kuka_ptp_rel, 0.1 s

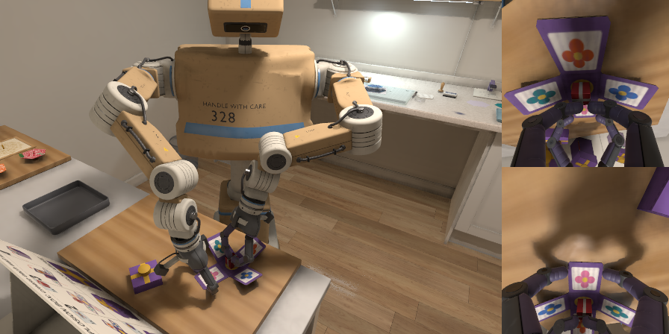R joints 97 2 -130 67 -47 30 -54, 437 -105 894, -12 17 -98, -81 -58 0, 47, tips 0 -32 132, 0 32 132. L joints 86 0 -102 89 -58 -18 31, 396 -41 917, 24 -33 -91, 81 58 0, 5, tips 0 11 129, 0 -10 130. Torso joints 558. Base. Camera 969 -17 1530, -86 4 -51, 3 100 1

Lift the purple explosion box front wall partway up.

R: GRIP(42.4)
R: SET_thumb({thumb_x 0.0, thumb_y 0.7, thumb_z -1.0})
R: SET_index({index_x 0.0, index_y -2.2, index_z -1.2})
L: GRIP(6.6)
L: SET_thumb({thumb_x 0.0, thumb_y 0.9, thumb_z 1.4})
